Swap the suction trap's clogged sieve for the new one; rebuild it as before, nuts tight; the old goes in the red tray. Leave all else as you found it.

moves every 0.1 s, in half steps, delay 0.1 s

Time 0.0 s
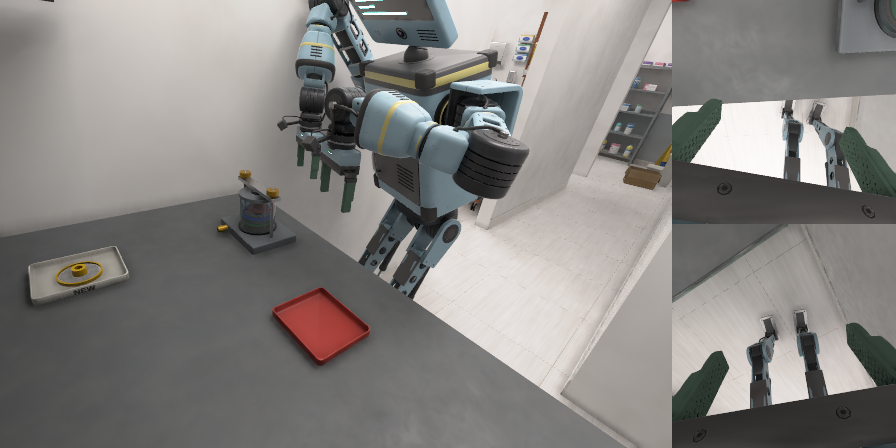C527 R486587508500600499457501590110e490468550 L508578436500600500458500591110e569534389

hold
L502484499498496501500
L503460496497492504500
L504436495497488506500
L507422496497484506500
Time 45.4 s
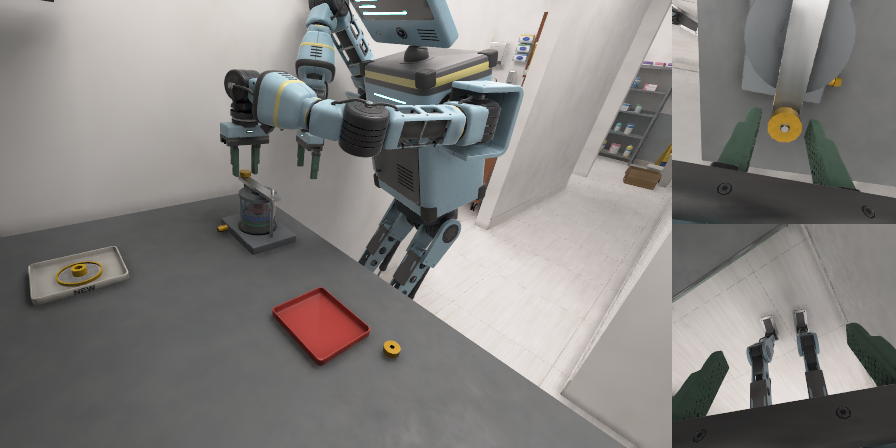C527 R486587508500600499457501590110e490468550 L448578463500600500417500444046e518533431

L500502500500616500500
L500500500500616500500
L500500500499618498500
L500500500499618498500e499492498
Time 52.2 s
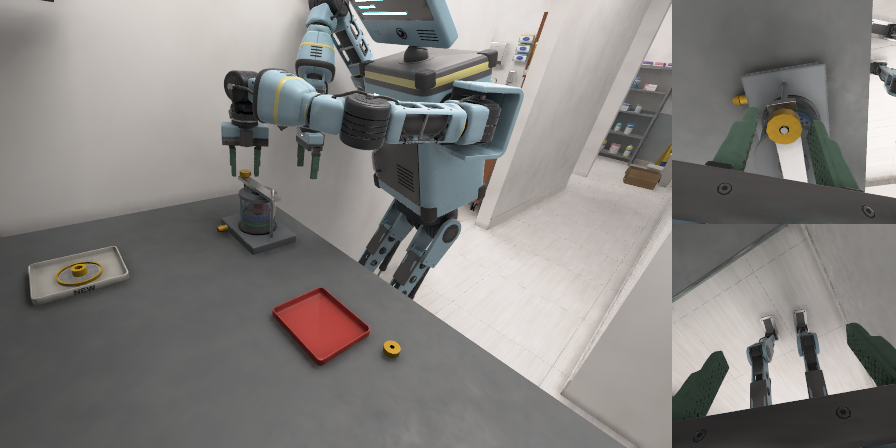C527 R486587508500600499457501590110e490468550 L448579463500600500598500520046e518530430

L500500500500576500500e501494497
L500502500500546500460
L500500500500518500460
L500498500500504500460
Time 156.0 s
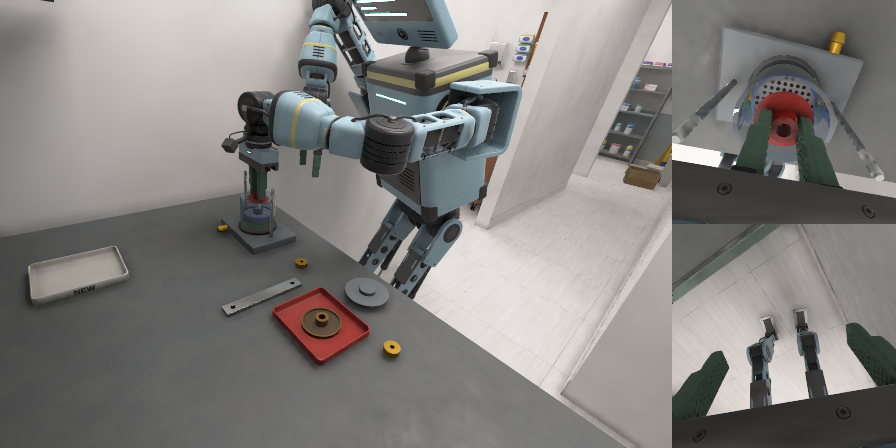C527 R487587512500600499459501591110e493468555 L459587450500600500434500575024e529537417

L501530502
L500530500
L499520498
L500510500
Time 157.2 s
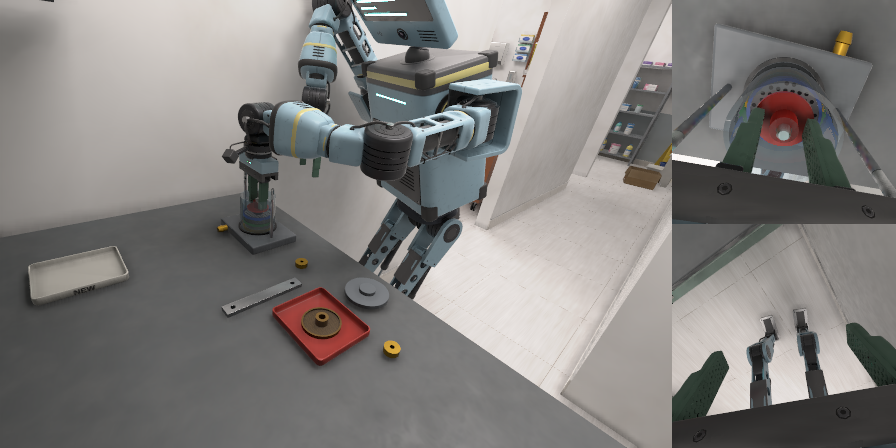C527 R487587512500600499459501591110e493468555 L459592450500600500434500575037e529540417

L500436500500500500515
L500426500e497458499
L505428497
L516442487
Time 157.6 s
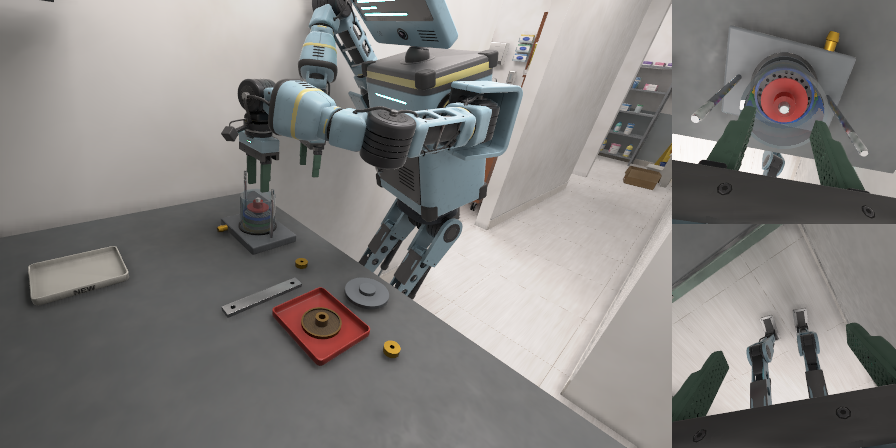C527 R487587512500600499459501591110e493468555 L459579450500600500434500575052e529534417

L533466473
L550480458
L562492447
L573500441
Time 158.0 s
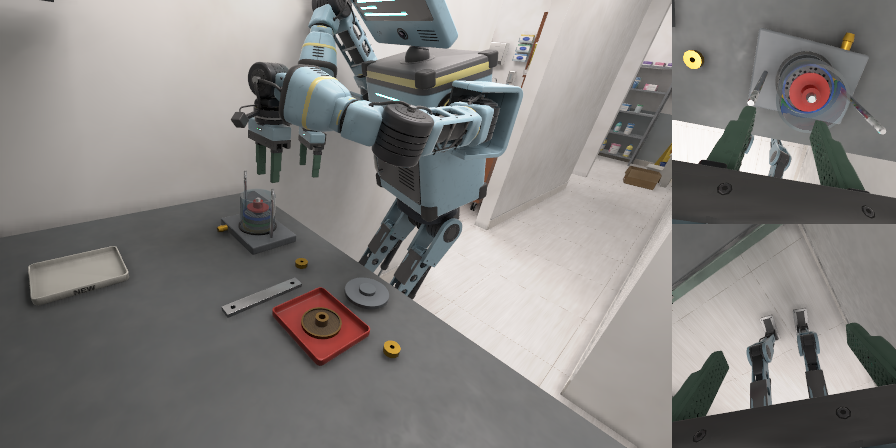C527 R487587512500600499459501591110e493468555 L468572443500600500434500575052e534531411

L576504439502500499500e578502443
L576506439
L575514437
L573528441
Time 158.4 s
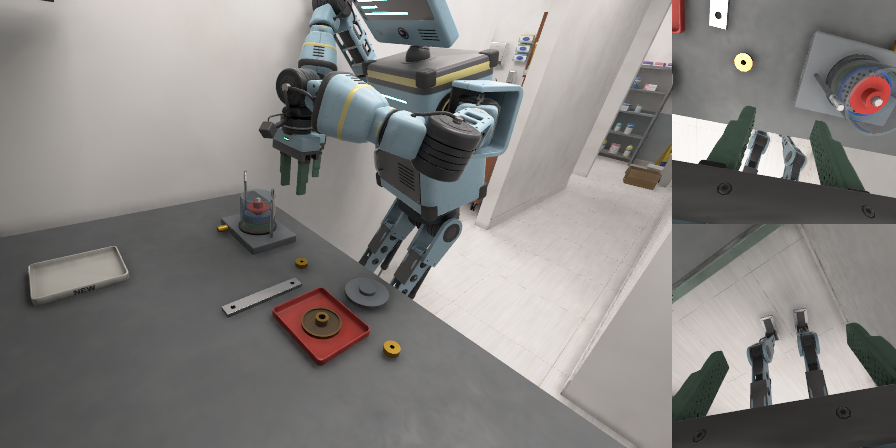C527 R487587512500600499459501591110e493468555 L485573430500600500434500576052e552531398

L571538442
L569542443
L569544446
L570546445
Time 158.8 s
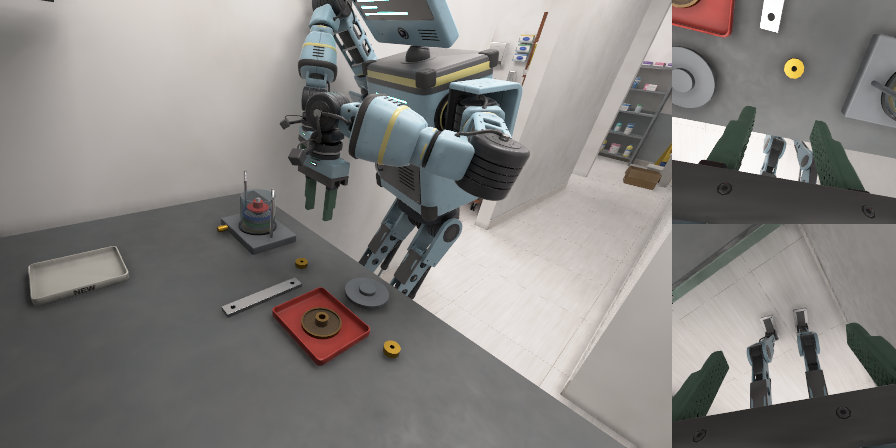C527 R487587512500600499459501591110e493468554 L503582416500600500434500576052e575536390

L569546443
L568544444
L567544447
L563542448
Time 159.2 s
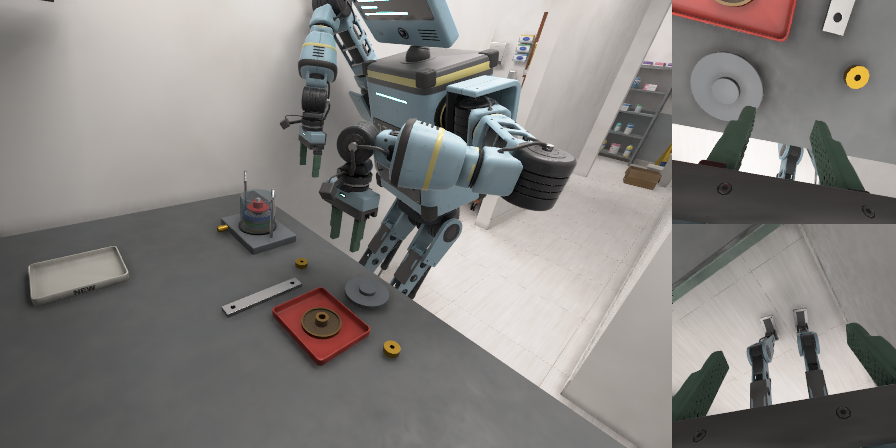C527 R487587512500600499459501591110e493468554 L516591405500600501434500575052e589536388

L557536454
L547530461
L532522474
L514510488
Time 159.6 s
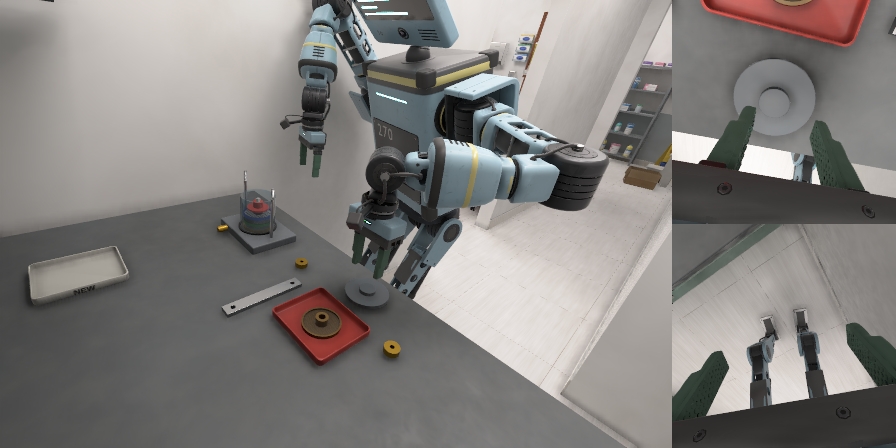C527 R487587512500600499459501591110e493468554 L528599395500600501434500575052e603535389

hold
hold
hold
hold
L500526500
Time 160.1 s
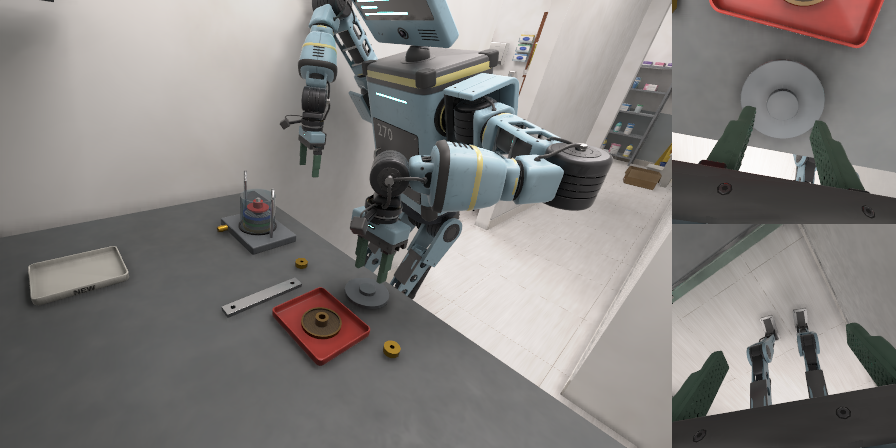C527 R487587512500600499459501591110e493468554 L529599395500600500434500575052e605535389

L499552498
L501554497
L502538499
L500520500
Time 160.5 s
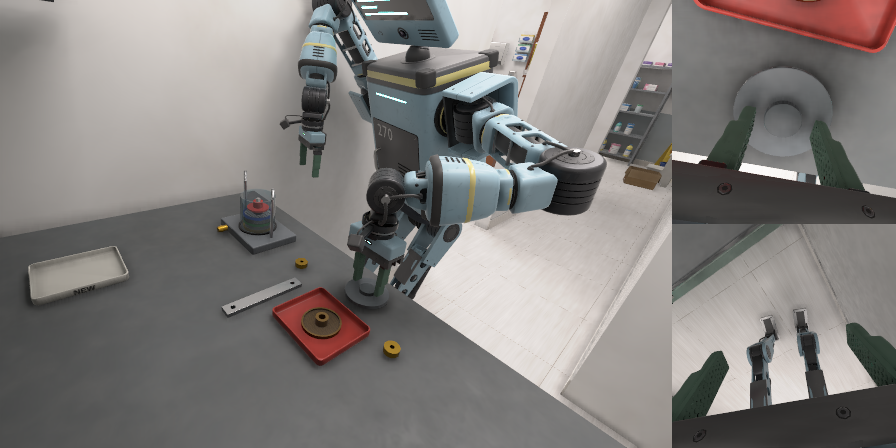C527 R487587512500600499459501591110e493468554 L529609394500600501434500575052e604537389

hold
hold
L501500502500500500460
L501500502500500500460
L500500500500500500460
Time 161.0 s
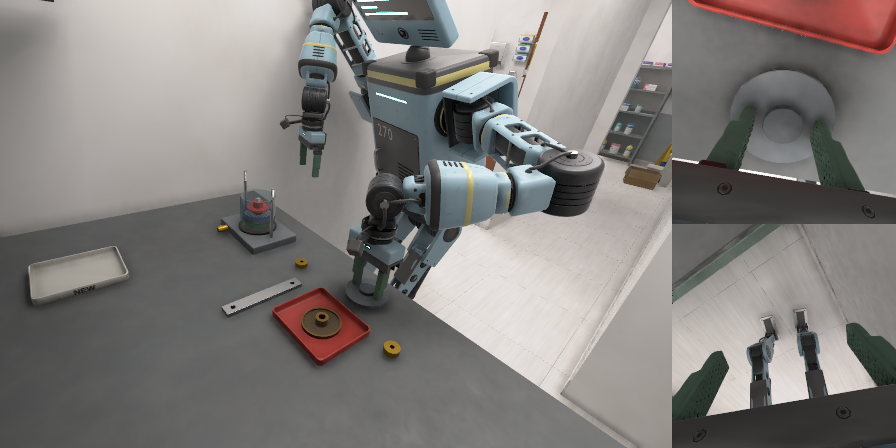C527 R487587512500600499459501591110e493468554 L529610394500600501434500575048e604538389

L500500500500500500465e499492498
L500496500
L496470502
L492442506
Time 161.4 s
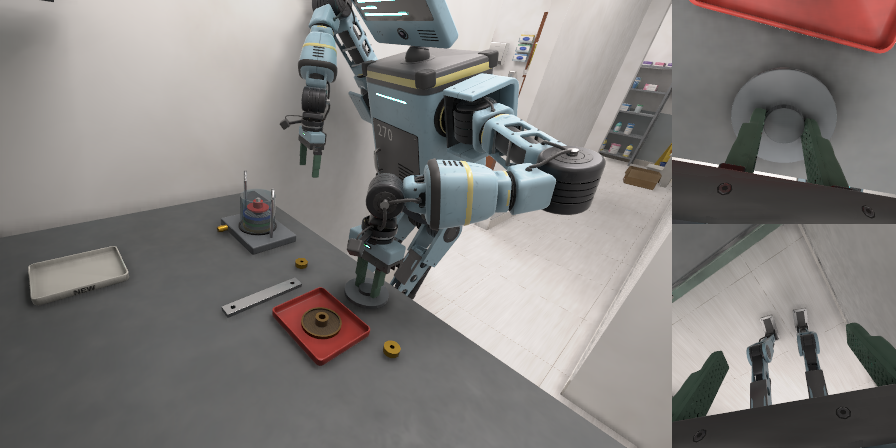C527 R487587512500600499459501591110e493468555 L529610395500600501434500575034e604537389

L473430521
L453432539
L436436550
L430442555
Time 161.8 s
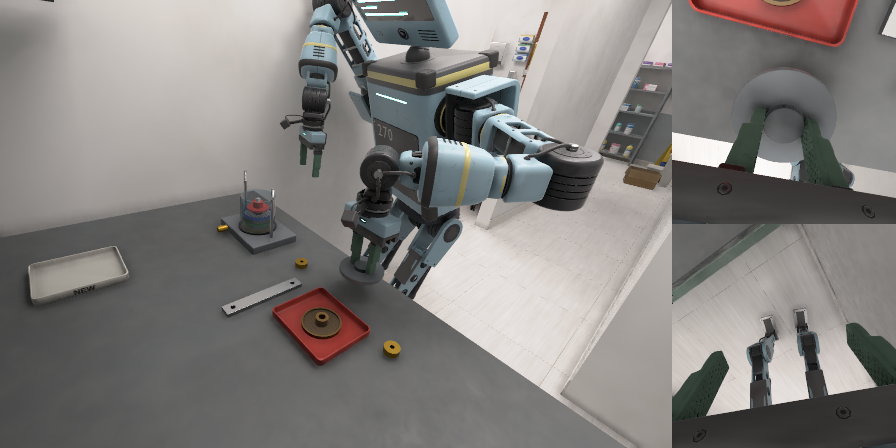C527 R488587512500600499459501591110e493468555 L523596399500600500434500575034e599535388

L431444557
L430442560e413490507
L429444558
L429444558
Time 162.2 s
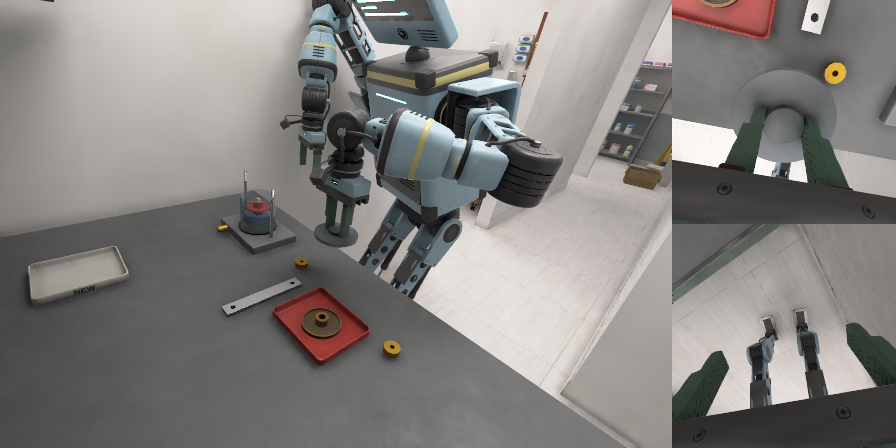C527 R487587512500600499459501591110e493468555 L507583412500600500434500575034e581535389

L429444558
L429446558
L425458560
L421470564e412480544
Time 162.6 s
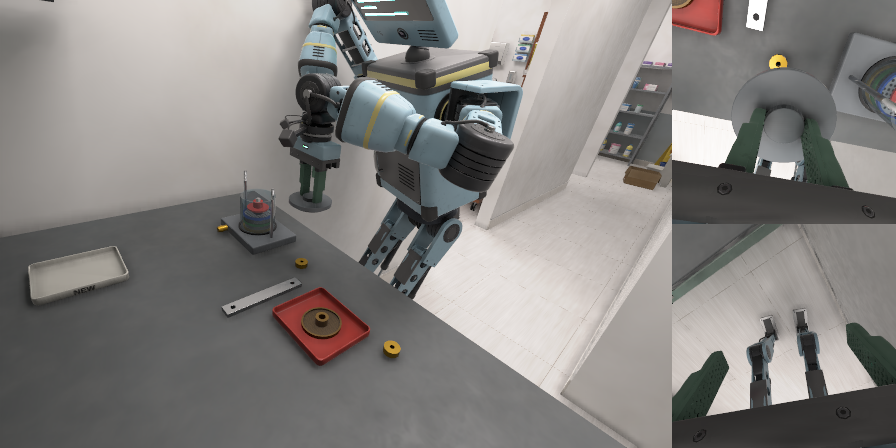C527 R487587512500600499459501591110e493468555 L492571424500600500434500575034e561532394

L417484566
L419494565
L421502564
L425504560
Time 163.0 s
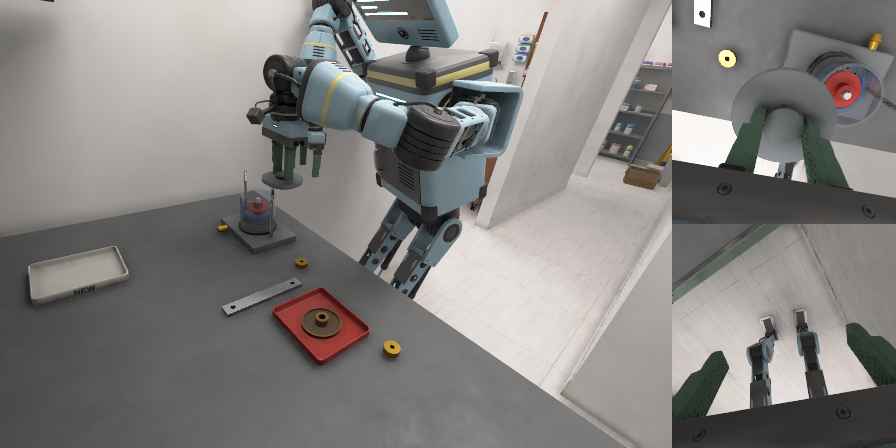C527 R487587512500600499459501591110e493468554 L472567440501600501434500575034e537529409

L442516549
L456530537
L475546518
L491552505e499520503
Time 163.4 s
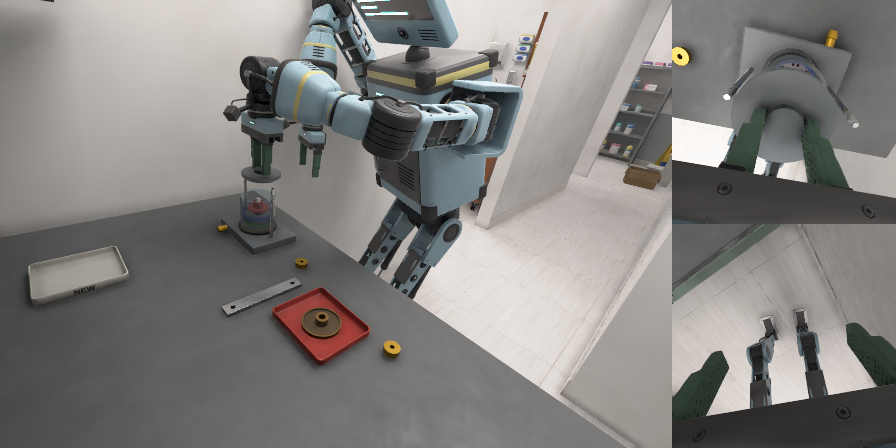C527 R487587512500600499459501591110e493468554 L460572450501600500434500575034e528531418

L500534500
hold
hold
hold
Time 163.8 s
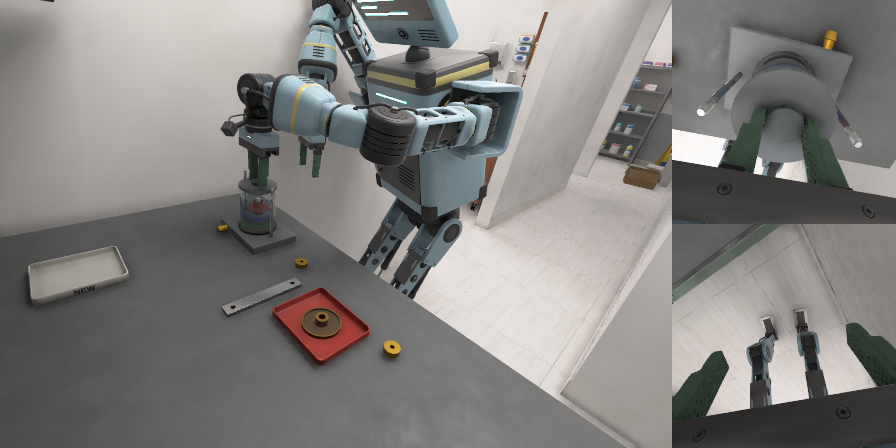C527 R487587512500600499459501591110e493468555 L459578450500600500434500575034e529533417

L501512497
L501524497
L500526500498500501500
L501520502
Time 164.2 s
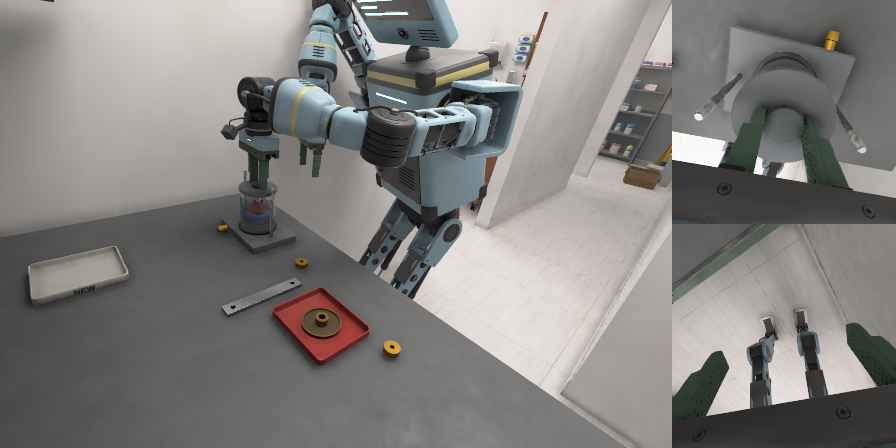C527 R487587512500600499459501591110e493468555 L459581450500600500434500575034e529535417

L501514502
L500506500
hold
L500500500
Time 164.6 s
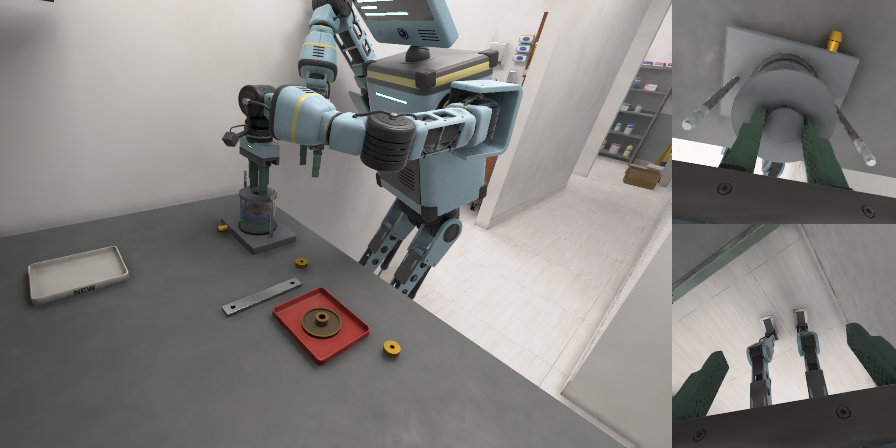C527 R487587512500600499459501591110e493468555 L459584450500600500434500575034e529536417

hold
hold
L500500500500500500518
hold
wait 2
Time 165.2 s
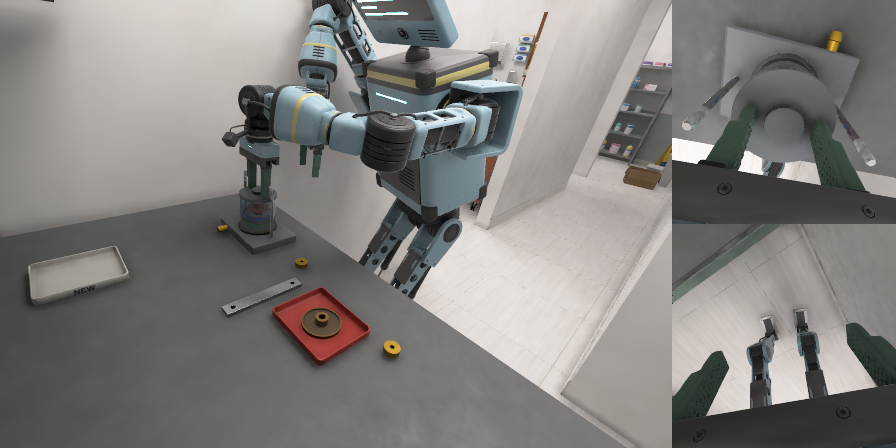C527 R487587512500600499459501591110e493468555 L459584450500600500434500575052e529536417

L500486500500500500490
L500458500
L502442490
L505450475
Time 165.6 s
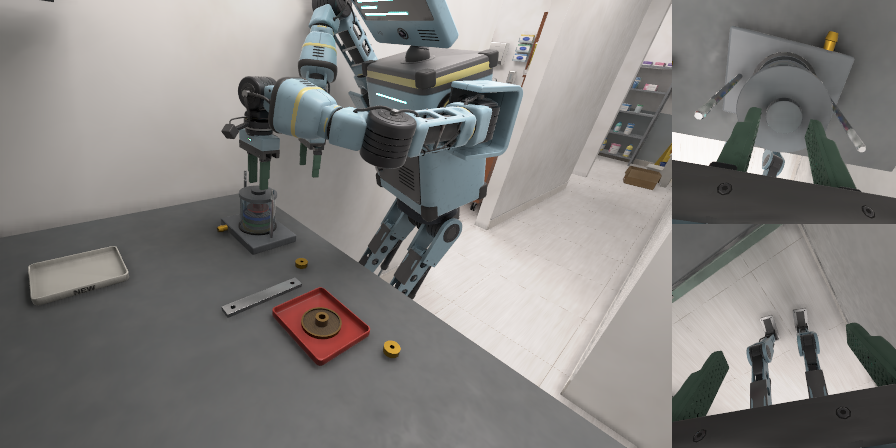C527 R487587512500600499459501591110e493468555 L459578450500600500434500576042e529534417

L511466451
L515484426e530486466
L518496409
L520500401
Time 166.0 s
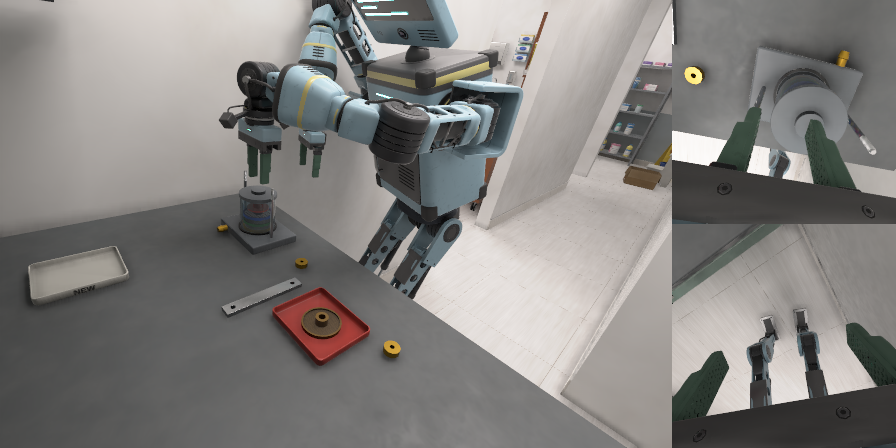C527 R487587512500600499459501591110e493468555 L462572437500600500434500575042e533530413

L520510401
L519528404
L518546409
L515558417e528518481
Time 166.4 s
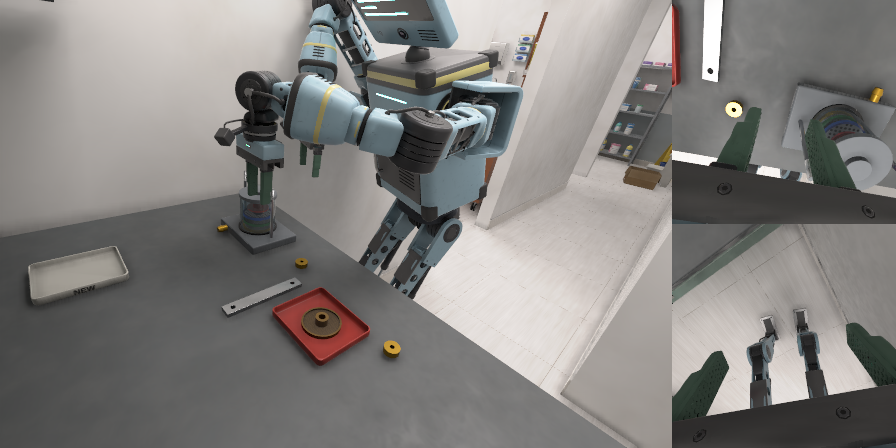C527 R487587512500600499459501591110e493468555 L466576416500600500434500576042e541531405

L515566422
L516568424500500500500
L514568425
L514562427
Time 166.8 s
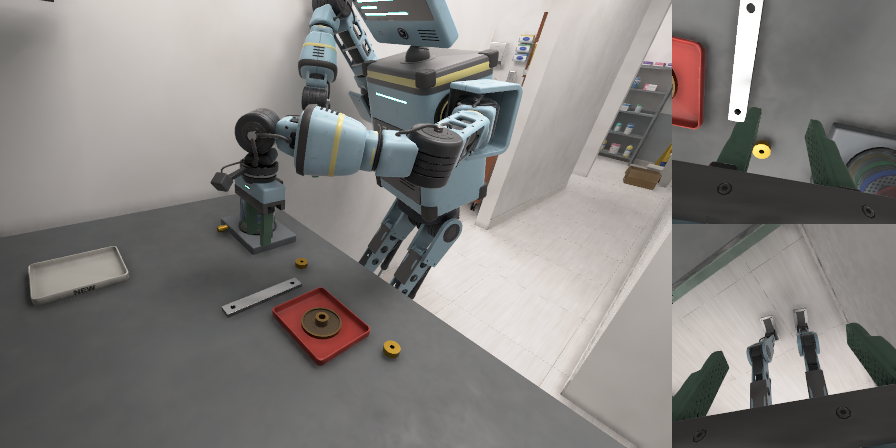C527 R487587512500600499459501591110e493468555 L470590399500600500434500576042e547536402

L514558436
L510546447
L506530465
L503512485
